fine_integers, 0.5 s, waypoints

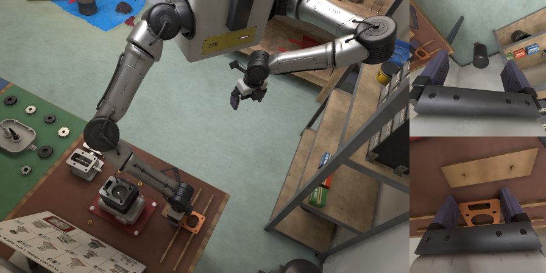R 448 -327 20, 0 0 -100, -61 79 0, 74. L 250 12 319, 0 0 -100, 0 100 0, 94. Base. Camera 774 -526 1164, -44 33 -84, 44 89 12
44802,-32665,2005,-10067,29718,14,7370,25011,1233,31910,-2,-31415,7,9400,0,0,0

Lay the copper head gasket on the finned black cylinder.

44839,-32635,6899,-10065,29712,13,6749,25004,1257,31912,-8,-31415,10,9400,-14,-11,-3
